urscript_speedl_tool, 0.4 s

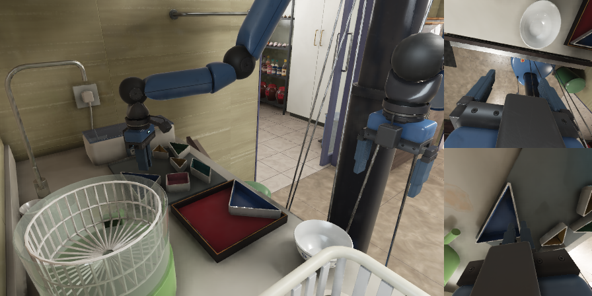R -237 402 736, 0 100 0, 18 0 98, 14. L 315 287 465, 0 100 0, -58 0 82, 94. Base. Camera 473, -1 43 90, 100 1 0

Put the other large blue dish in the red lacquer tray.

speedl(in_tool([0.000, -0.002, 0.033, 0.00, 0.00, 0.00]), a=5) # right
rq_move(218) # right
speedl(in_tool([0.000, 0.000, 0.000, 0.00, 0.00, 0.00]), a=5) # left
rq_move(0) # left
set_base([0.000, 0.000, 0.000])
